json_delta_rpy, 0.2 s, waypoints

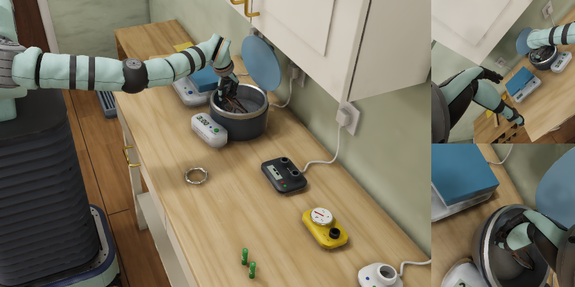R 661 -200 80, -30 -8 -95, 92 23 -31, 1, tips 12 30 104, 18 44 105, 4 44 105. L 406 -12 419, 0 0 -100, -100 0 0, 81, tips 13 10 103, 18 -89 104, 3 -89 105. Camera 161 -1309 900, 30 71 -64, 92 -39 0

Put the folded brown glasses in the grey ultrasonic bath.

{"right": {"position": {"x": 0.1, "y": 0.3, "z": -5.9}, "rotation": {"roll": 0.0, "pitch": -0.1, "yaw": 0.0}, "grip": 0.00, "thumb": {"thumb_x": 0.9, "thumb_y": 10.2, "thumb_z": -3.1}, "index": {"index_x": -0.5, "index_y": -5.1, "index_z": -1.9}, "middle": {"middle_x": 0.0, "middle_y": -4.2, "middle_z": -2.3}}, "left": {"position": {"x": -0.4, "y": -0.2, "z": 0.1}, "rotation": {"roll": 0.0, "pitch": -0.1, "yaw": 0.0}}}
